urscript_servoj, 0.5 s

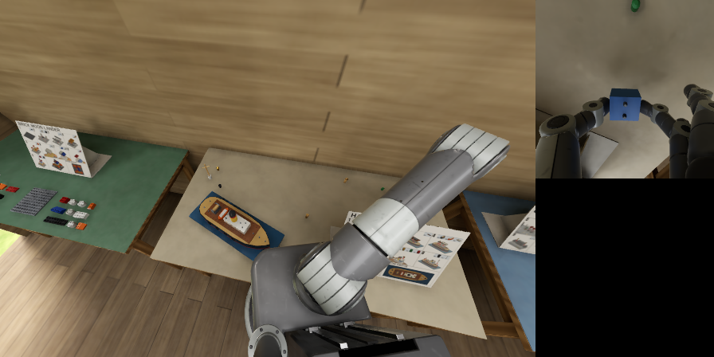R joints 59 58 -7 80 -5 46 0, 352 -583 80, 1 -4 -100, 18 -98 4, 38, tips 0 -32 176, 30 96 176, 0 29 177, -30 97 176. Torso joints 887. Base. Camera 12 147 926, 57 -7 -82, -12 -99 0
servoj([1.0269, 1.0176, -0.1136, 1.3969, -0.0796, 0.8096, -0.0040])
rq_move(191)
set_thumb([0.000, -0.032, 0.176])
set_index([0.030, 0.096, 0.176])
set_middle([0.000, 0.029, 0.177])
set_ring([-0.030, 0.097, 0.176])
set_torso([0.887])
set_base([0.000, 0.000, 0.0000])

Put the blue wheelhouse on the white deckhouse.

servoj([0.9679, 0.8361, -0.0541, 1.6912, -0.0989, 0.6741, -0.0880])
rq_move(216)
set_thumb([0.000, -0.017, 0.171])
set_middle([0.000, 0.008, 0.170])
set_base([0.000, 0.000, 0.0001])
